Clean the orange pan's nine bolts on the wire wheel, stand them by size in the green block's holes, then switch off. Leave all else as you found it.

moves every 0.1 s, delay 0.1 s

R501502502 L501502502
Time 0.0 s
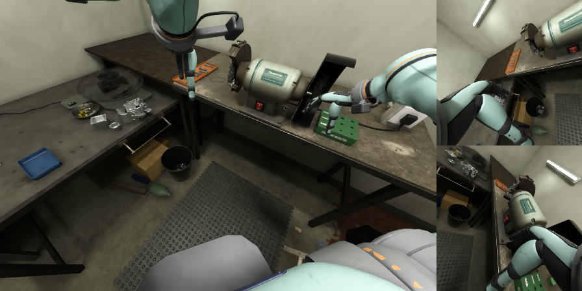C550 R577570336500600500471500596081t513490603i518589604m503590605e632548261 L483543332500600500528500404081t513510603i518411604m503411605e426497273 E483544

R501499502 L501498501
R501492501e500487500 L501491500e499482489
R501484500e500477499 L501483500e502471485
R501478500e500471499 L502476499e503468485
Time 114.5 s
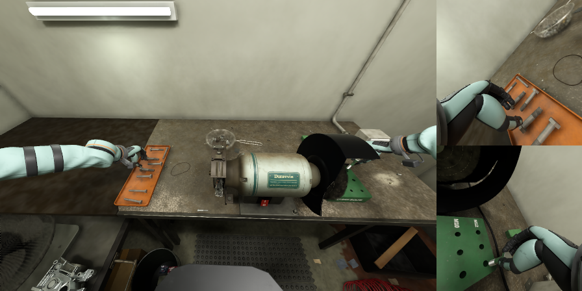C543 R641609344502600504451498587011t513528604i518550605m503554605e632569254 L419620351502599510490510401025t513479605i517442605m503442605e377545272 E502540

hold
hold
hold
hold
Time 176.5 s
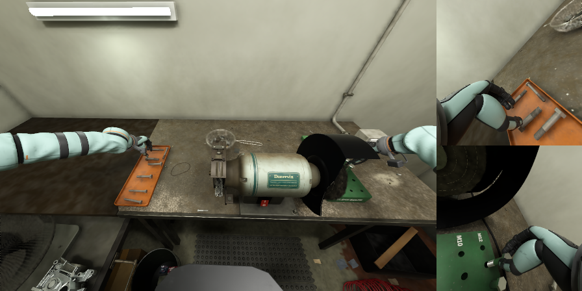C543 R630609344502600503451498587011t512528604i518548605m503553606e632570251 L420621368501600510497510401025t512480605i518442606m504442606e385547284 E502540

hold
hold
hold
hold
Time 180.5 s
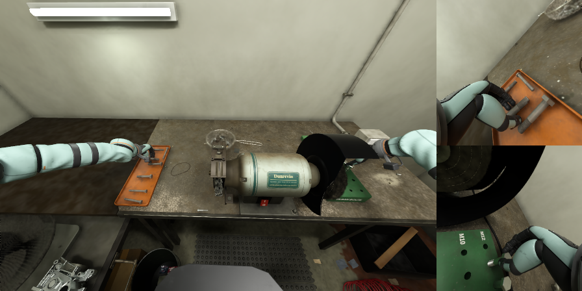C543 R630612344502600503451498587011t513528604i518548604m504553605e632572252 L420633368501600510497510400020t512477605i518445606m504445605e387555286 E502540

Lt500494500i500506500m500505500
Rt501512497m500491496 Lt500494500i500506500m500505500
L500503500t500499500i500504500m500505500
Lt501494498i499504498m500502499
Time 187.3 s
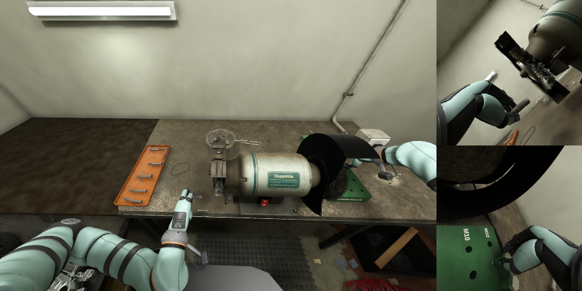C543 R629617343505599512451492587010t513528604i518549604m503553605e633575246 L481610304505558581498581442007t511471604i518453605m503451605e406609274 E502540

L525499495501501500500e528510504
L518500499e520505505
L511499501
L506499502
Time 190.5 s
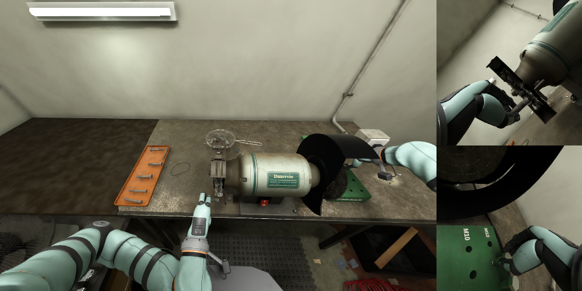C543 R629617343505599512451492587010t513528604i518549604m503553605e632575247 L493608301506556583497583444007t512471605i518453605m503452605e419614275 E502540

hold
hold
Rt500512496
hold
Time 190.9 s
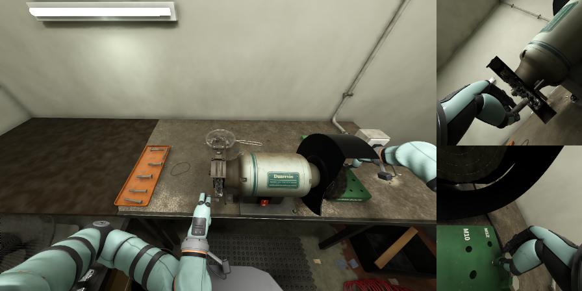C543 R629617343505599512451492587010t513528604i518549604m503553605e632575247 L493608301506556583497583444007t512471605i518453605m503452605e419614275 E502540

hold
hold
hold
hold
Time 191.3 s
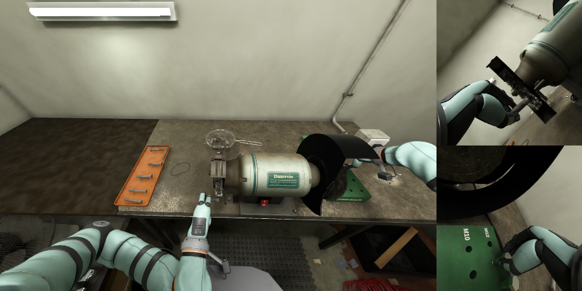C543 R629617343505599512451492587010t513528604i518549604m503553605e632575247 L493608301506556583497583444007t512471605i518453605m503452605e419614275 E502540

Rt500508498m500493497 L501501501
Rt500502499i500499500m500498499 L501501503
R500501500t500499500i500501500m500501500 L501501504
R500500500t500499500i500502500m500502500 L501500503
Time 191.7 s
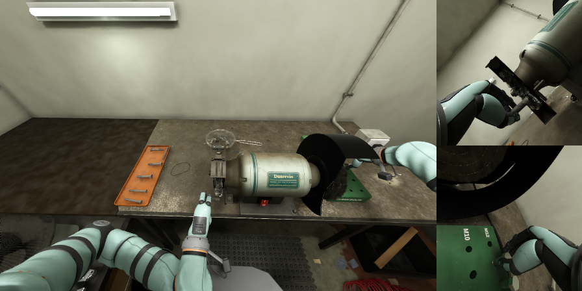C543 R629617343505599512451492587011t513528604i518549605m503553605e632575247 L493608302506556583497583444007t512471605i518453605m503452605e419614275 E502540

R500497499t500499500i500503500m500502500 L500499502
R500493499t500498500i500503500m500502500 L500499501
R500487499t500494500i500507500m500505500
R500479500i500507500 L500501500
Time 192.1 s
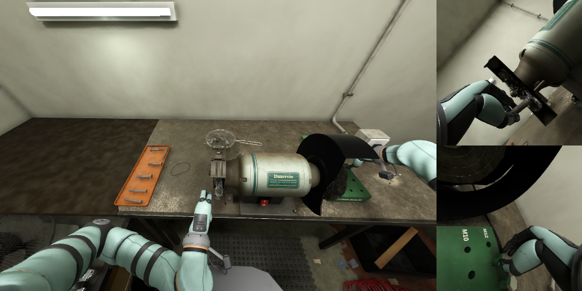C543 R629616343505599512451492587015t513526604i518552605m503556606e633575247 L494608303506556583497583444007t511472605i517454605m503452605e419614276 E502540

R500470500t500495501i500506501
R499462500m501501500
R497454500
R496449501
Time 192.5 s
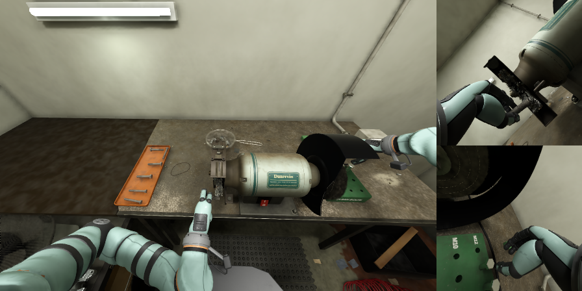C543 R629603343505599512451492587027t513520605i518559605m503560606e634568247 L494608304506556583497583444007t511472605i517454605m503452605e419614276 E502540

R494447503498500501500
R491446505497501502500
R486447507496501502500
R482449508495502502500
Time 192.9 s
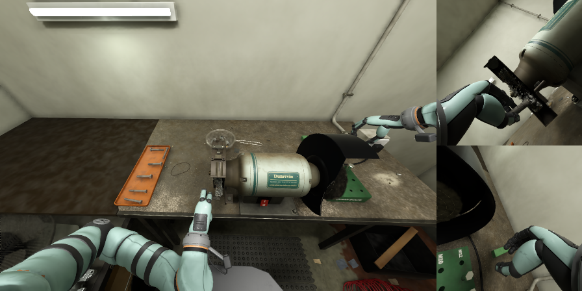C543 R626579345504599510452493587028t513519605i518559606m504560606e634557251 L494608304506556583497583444007t511472605i517454605m503452605e419614276 E502540

R478452507495503502500 Li499510496
R473457504496503502500
R465467499497503502500
R458476494498504501500
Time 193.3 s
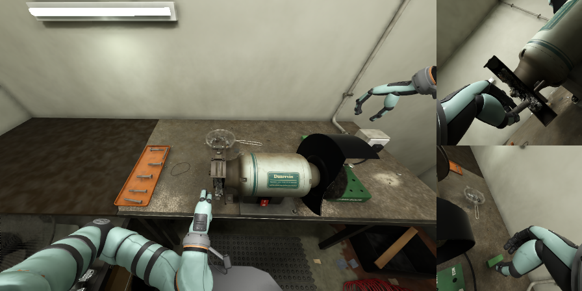C543 R617558348501600502455498589028t513519605i518559606m504560606e630548262 L494608304506556583497583444007t511472605i517454605m503452605e419614276 E502540

R451485489499505501500
R446491486500505501500
R444493485500505501500
R443493484500505501500
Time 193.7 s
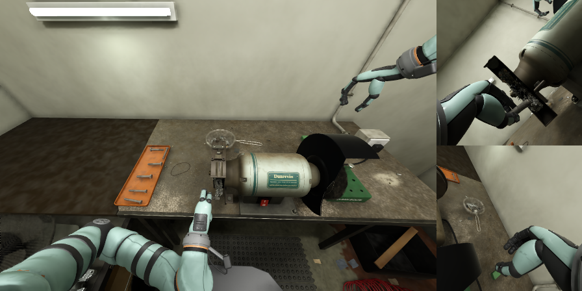C543 R596549344501600500462500592028t513519605i518559606m504560606e628543263 L494608304506556583497583444007t511472605i517454605m503452605e419614276 E502540

R443493484500505501500
R444494485500505501500
R450494486500504501500
R458495488500504501500
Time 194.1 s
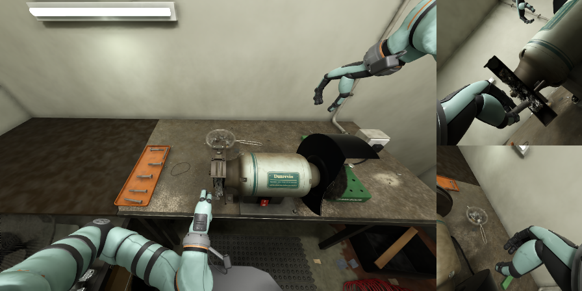C543 R571546338500600501469500595028t513519605i518559606m504560606e625538269 L494608304506556583497583444007t511472605i517454605m503452605e419614276 E502540

R469497491
R481499494500501501500
R492500497
hold
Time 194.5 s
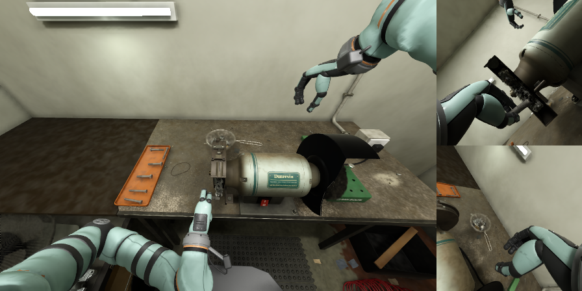C543 R557544334500600501473499596028t513519605i518559606m504560606e620534275 L494608304506556583497583444007t511472605i517454605m503452605e420614276 E502540

Lt505482493m501507496
hold
hold
hold
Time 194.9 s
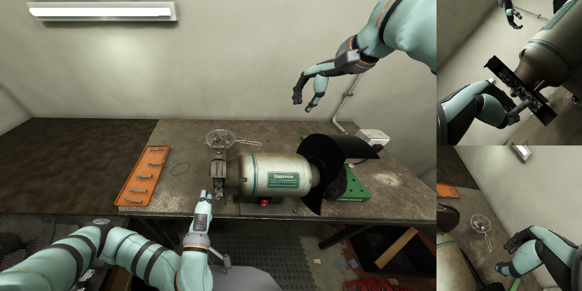C543 R556544334500600501473499596028t513519605i518559606m504560606e620534275 L494608304506556583497583444007t511472605i517454605m503452605e420614276 E502540

hold
R500502498
hold
hold
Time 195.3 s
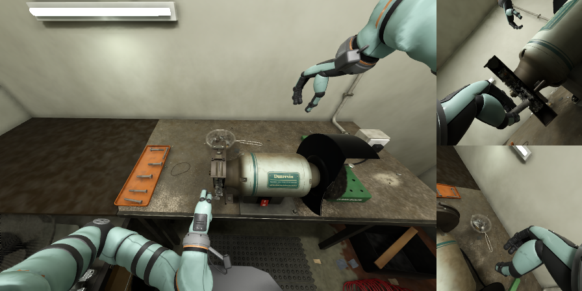C543 R556544334500600501473499596028t513519605i518559606m504560606e620534275 L494608304506556583497583444007t511472604i517454605m504452605e419614276 E502540

hold
hold
hold
R501501499
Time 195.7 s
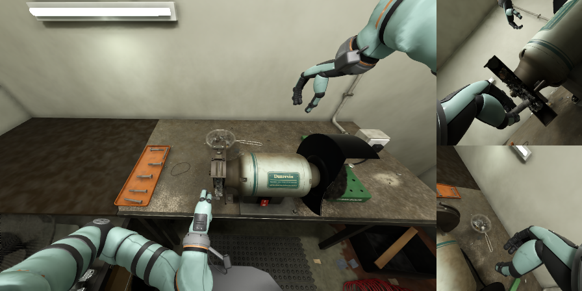C543 R556544334500600501473499596028t513519605i518559606m504560606e620534275 L494608304506556583497583444007t511472604i517454605m504452605e420614276 E502540

hold
hold
hold
hold
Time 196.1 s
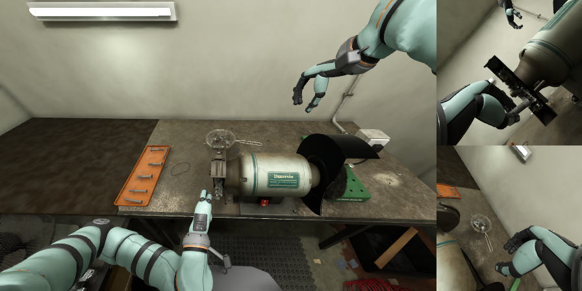C543 R556544334500600501473499596028t513519605i518559606m504560606e620534275 L494608304506556583497583444007t511472604i517454605m504452605e420614276 E502540

hold
hold
hold
hold
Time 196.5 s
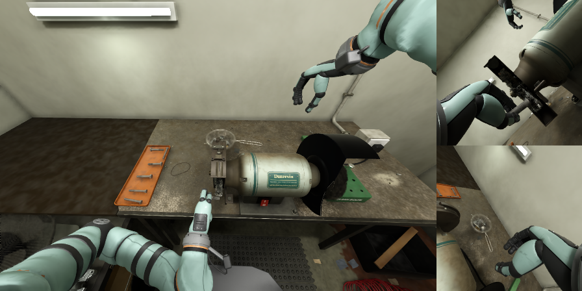C543 R557544334500600501473499596028t513519605i518559606m504560606e620534275 L494608304506556583497583444007t511472604i517454605m504452605e420614276 E502540

hold
hold
hold
hold
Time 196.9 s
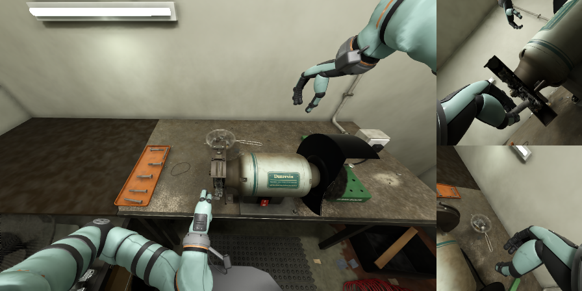C543 R557544334500600501473499596028t513519605i518559606m504560606e620534275 L494608304506556583497583444007t511472604i517454605m504452605e420614276 E502540

hold
hold
hold
hold
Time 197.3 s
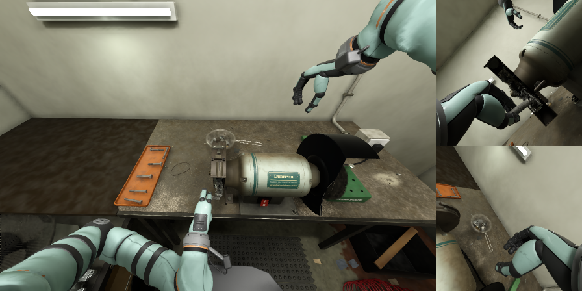C543 R557544334500600501473499596028t513519605i518559606m504560606e620534275 L494608304506556583497583444007t511472604i517454605m504452605e420614276 E502540

hold
hold
hold
hold
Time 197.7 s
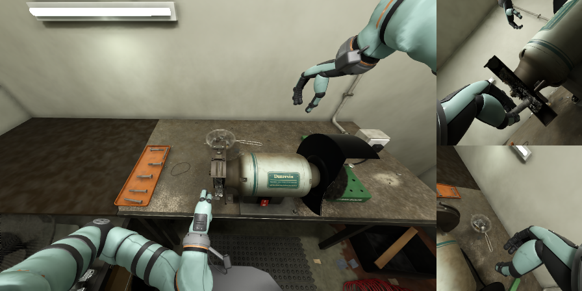C543 R557544334500600501473499596028t513519605i518559606m504560606e620534275 L494608304506556583497583444007t511472604i517454605m504452605e420614276 E502540

Lt506481494i500509497m500506498
hold
hold
hold
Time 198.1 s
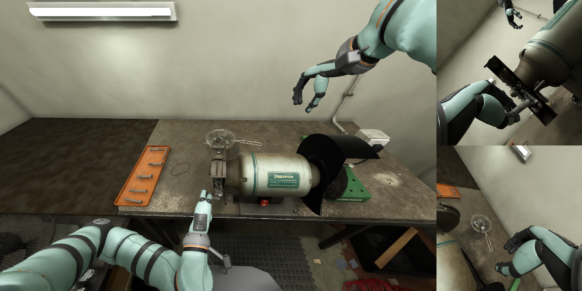C543 R556544334500600501473499596028t513519605i518559606m504560606e620534275 L494608304506556583497583444007t512472605i517454606m503452605e420614276 E502540

hold
hold
hold
hold
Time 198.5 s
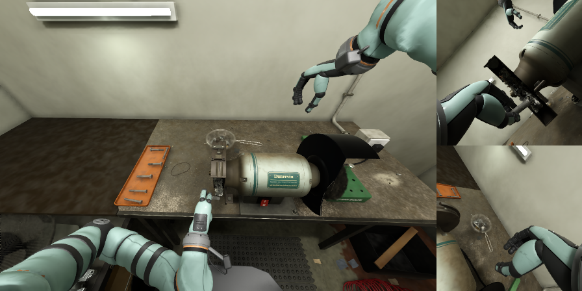C543 R557544334500600501473499596028t513519605i518559606m504560606e620534275 L494608304506556583497583444007t512472605i517454606m503452605e420614276 E502540

hold
hold
hold
hold
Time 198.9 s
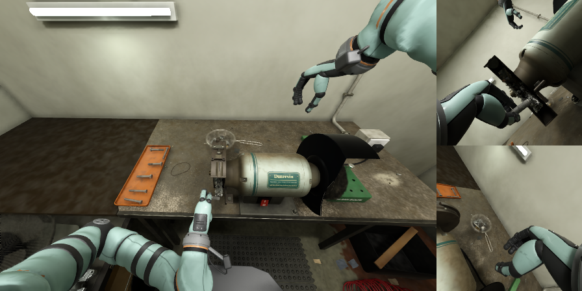C543 R557544334500600501473499596028t513519605i518559606m504560606e620534275 L494608304506556583497583444007t512472605i517454606m503452605e420614276 E502540

hold
hold
hold
hold
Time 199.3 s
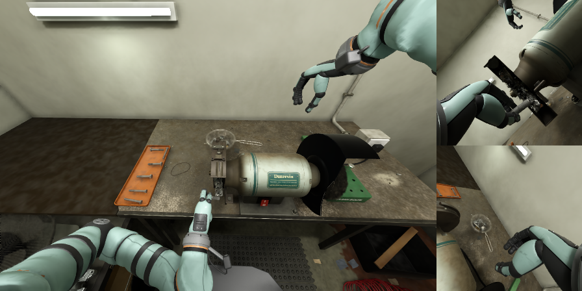C543 R557544334500600501473499596028t513519605i518559606m504560606e620534275 L494608304506556583497583444007t512472605i517454606m503452605e420614276 E502540

hold
hold
hold
hold
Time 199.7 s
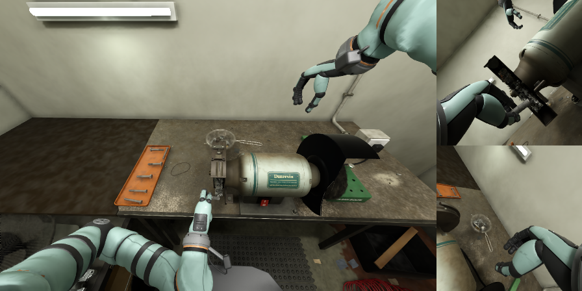C543 R557544334500600501473499596028t513519605i518559606m504560606e620534275 L494608304506556583497583444007t512472605i517454606m503452605e420614276 E502540

hold
hold
hold
hold
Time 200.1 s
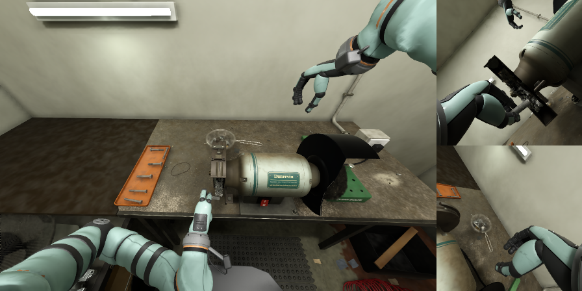C543 R557544334500600501473499596028t513519605i518559606m504560606e620534275 L494608304506556583497583444007t512472605i517454606m503452605e420614276 E502540

hold
hold
hold
hold
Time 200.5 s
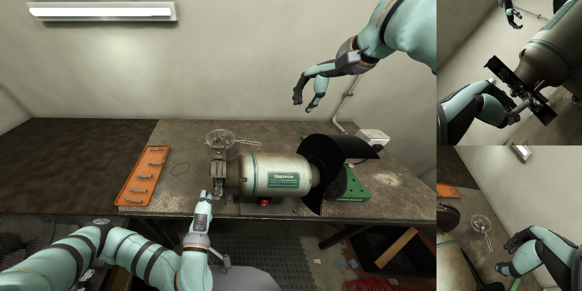C543 R557544334500600501473499596028t513519605i518559606m504560606e620534275 L494608304506556583497583444007t512472605i517454606m503452605e420614276 E502540

hold
hold
hold
hold
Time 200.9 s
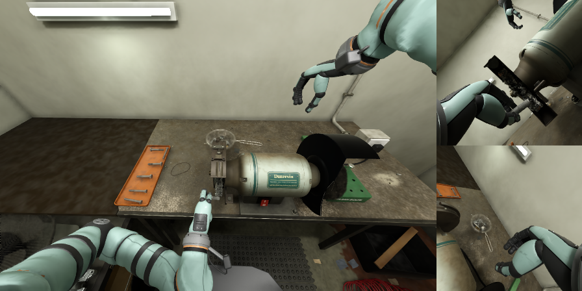C543 R557544334500600501473499596028t513519605i518559606m504560606e620534275 L494608304506556583497583444007t512472605i517454606m503452605e420614276 E502540

hold
hold
hold
hold
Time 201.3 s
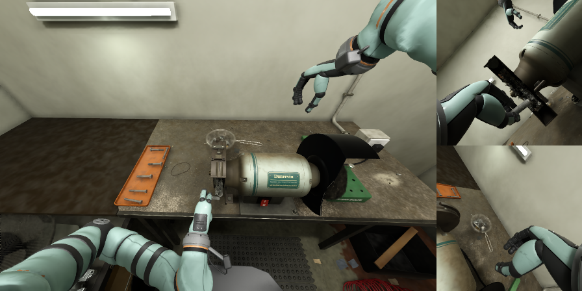C543 R557544334500600501473499596028t513519605i518559606m504560606e620534275 L494608304506556583497583444007t512472605i517454606m503452605e420614276 E502540

hold
hold
hold
hold
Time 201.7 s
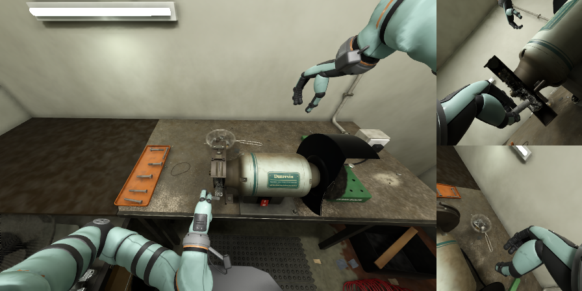C543 R557544334500600501473499596028t513519605i518559606m504560606e620534275 L494608304506556583497583444007t512472605i517454606m503452605e420614276 E502540

hold
hold
hold
hold
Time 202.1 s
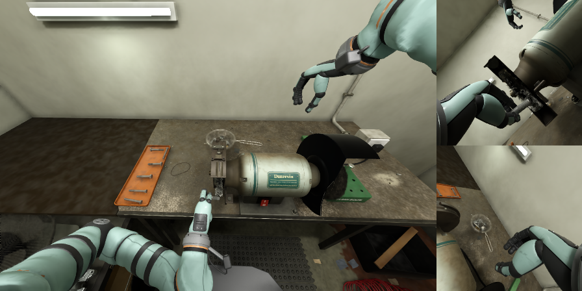C543 R557544334500600501473499596028t513519605i518559606m504560606e620534275 L494608304506556583497583444007t512472605i517454606m503452605e420614276 E502540

hold
hold
hold
hold
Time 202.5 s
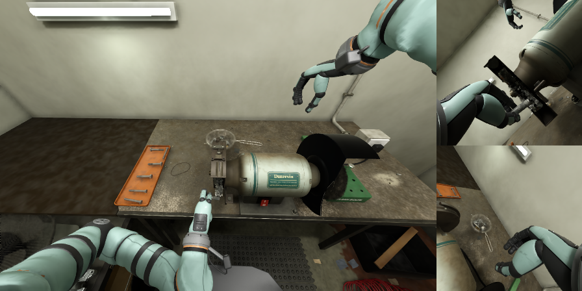C543 R557544334500600501473499596028t513519605i518559606m504560606e620534275 L494608304506556583497583444007t512472605i517454606m503452605e420614276 E502540

hold
hold
hold
hold
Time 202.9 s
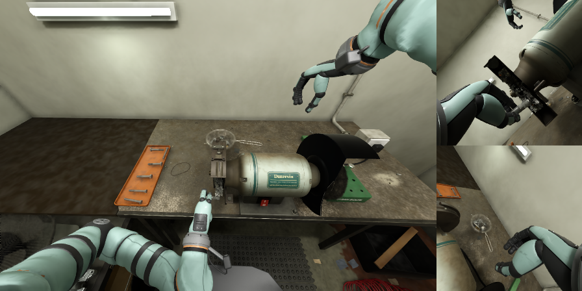C543 R557544334500600501473499596028t513519605i518559606m504560606e620534275 L494608304506556583497583444007t512472605i517454606m503452605e420614276 E502540

hold
hold
hold
hold
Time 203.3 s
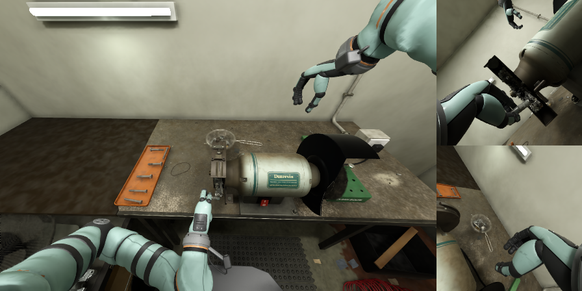C543 R557544334500600501473499596028t513519605i518559606m504560606e620534275 L494608304506556583497583444007t512472605i517454606m503452605e420614276 E502540

hold
hold
hold
hold
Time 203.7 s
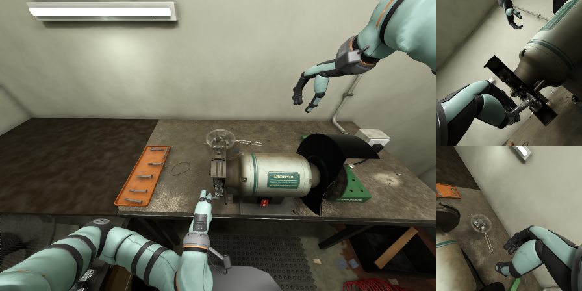C543 R557544334500600501473499596028t513519605i518559606m504560606e620534275 L494608304506556583497583444007t512472605i517454606m503452605e420614276 E502540

hold
hold
hold
hold
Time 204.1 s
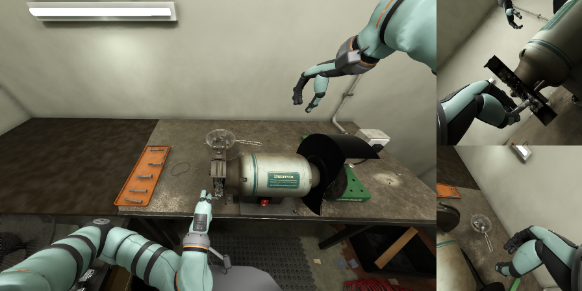C543 R557544334500600501473499596028t513519605i518559606m504560606e620534275 L494608304506556583497583444007t512472605i517454606m503452605e420614276 E502540

hold
hold
hold
hold
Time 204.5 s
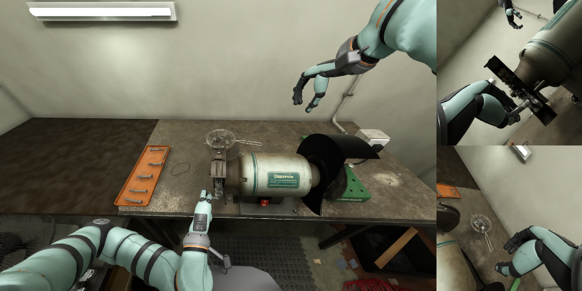C543 R557544334500600501473499596028t513519605i518559606m504560606e620534275 L494608304506556583497583444007t512472605i517454606m503452605e420614276 E502540

hold
hold
hold
hold
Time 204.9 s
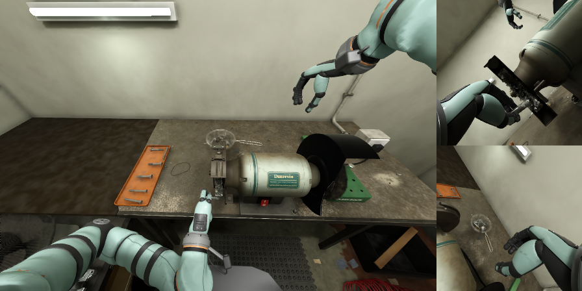C543 R557544334500600501473499596028t513519605i518559606m504560606e620534275 L494608304506556583497583444007t512472605i517454606m503452605e420614276 E502540

hold
hold
hold
hold
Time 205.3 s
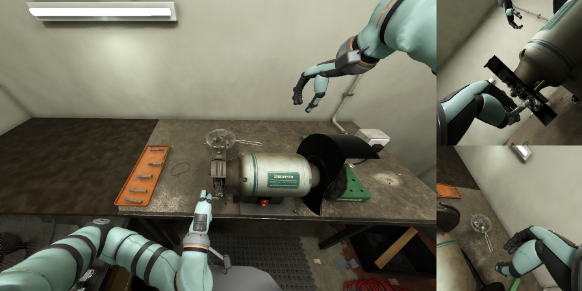C543 R557544334500600501473499596028t513519605i518559606m504560606e620534275 L494608304506556583497583444007t512472605i517454606m503452605e420614276 E502540

hold
hold
hold
Lt504481493m500507496
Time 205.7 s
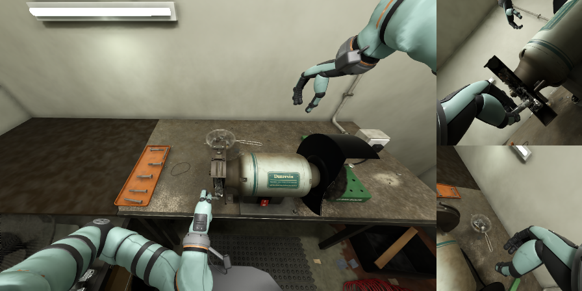C543 R557544334500600501473499596028t513519605i518559606m504560606e620534275 L494608304506556583497583444007t512472605i517454606m503452605e420614276 E502540

hold
hold
hold
hold
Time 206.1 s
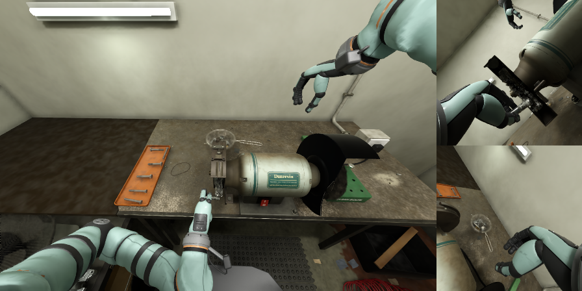C543 R557544334500600501473499596028t513519605i518559606m504560606e620534275 L494608304506556583497583444007t511472605i517454606m503452605e420614276 E502540

hold
hold
hold
hold
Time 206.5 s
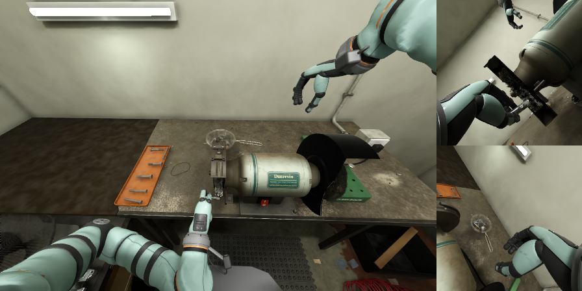C543 R557544334500600501473499596028t513519605i518559606m504560606e620534275 L494608304506556583497583444007t511472605i517454606m503452605e420614276 E502540

hold
hold
hold
hold
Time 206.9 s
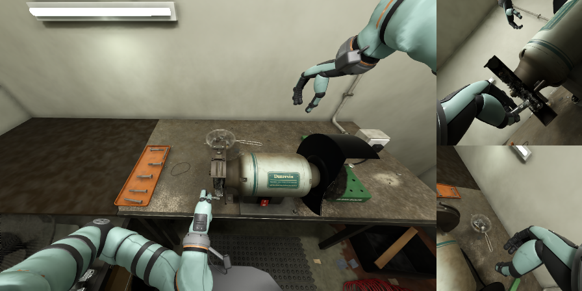C543 R557544334500600501473499596028t513519605i518559606m504560606e620534275 L494608304506556583497583444007t511472605i517454606m503452605e420614276 E502540

Lm501506497
hold
hold
hold
